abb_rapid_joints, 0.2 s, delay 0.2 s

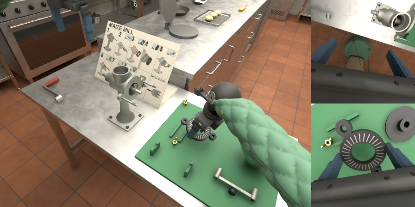R joints 117 65 -120 109 -77 66 -34, 753 -384 74, 15 22 -96, 95 -30 8, 92. L joints 102 29 -66 106 -70 115 -97, 641 37 378, 0 0 -100, 0 -100 0, 110. Torso joints 498. Base. Camera 267 -444 620, 65 33 -69, 49 -87 4
T_ROB_R: MoveAbsJ [117.3,64.7,-120.3,108.6,-76.9,66.4,-33.8], vmax, fine, tool0;
T_ROB_R: g_MoveTo 92.3;
T_ROB_L: MoveAbsJ [102.4,29.5,-65.7,106.0,-70.0,115.2,-96.7], vmax, fine, tool0;
T_ROB_L: g_MoveTo 110.0;
Set_torso [498.2];
Set_base [0.0,0.0,0.0];

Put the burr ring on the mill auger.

T_ROB_R: MoveAbsJ [115.5,69.4,-116.7,112.9,-75.4,55.6,-45.4], vmax, fine, tool0;
T_ROB_R: g_MoveTo 82.2;
